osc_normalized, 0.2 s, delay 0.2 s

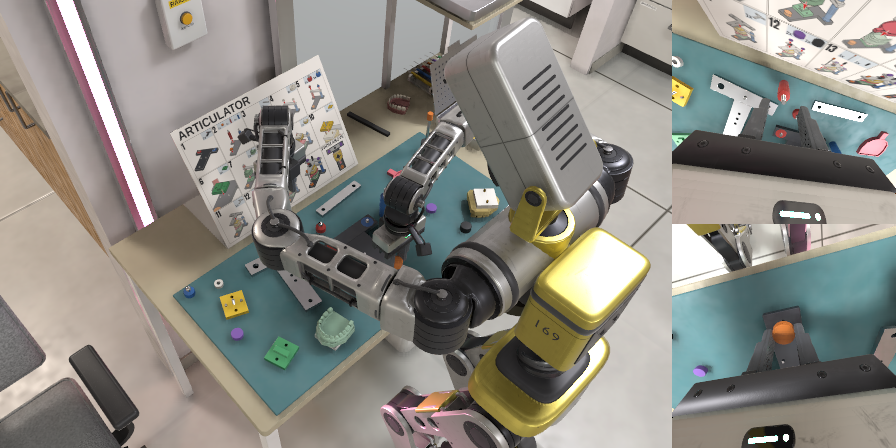R 294 37 69, 0 0 -100, 0 100 0, 29. L 566 126 133, 0 0 -100, 10 -99 0, 40. Base. Camera -203 657 1138, 48 -43 -77, -67 -74 -1

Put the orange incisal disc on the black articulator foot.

[0.002, -0.009, -0.087, 0.000, 0.000, 0.000, 0.66, 0.000, 0.000, 0.000, 0.000, 0.000, 0.000, 0.27, 0.000, 0.000, 0.000]
